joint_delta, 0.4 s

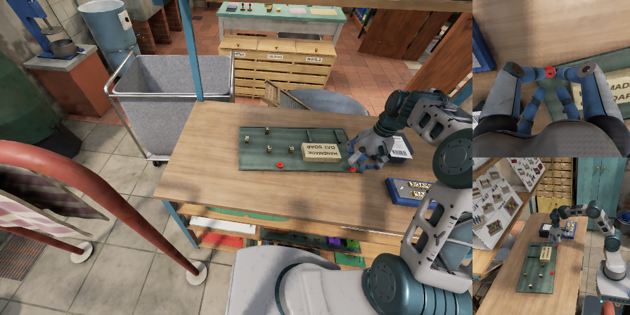R joints 80 -73 28 87 0 65 -44, 515 -217 68, 0 0 -100, 80 60 0, 33, tips 0 -26 157, 26 0 157, 0 26 157, -26 0 158. Torso joints 552. Base. Camera 14 174 657, 60 9 -79, 15 -99 0

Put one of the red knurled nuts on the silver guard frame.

R509491503488500509493500t500500500i500500500m500500500r500500500 T493 B500500500
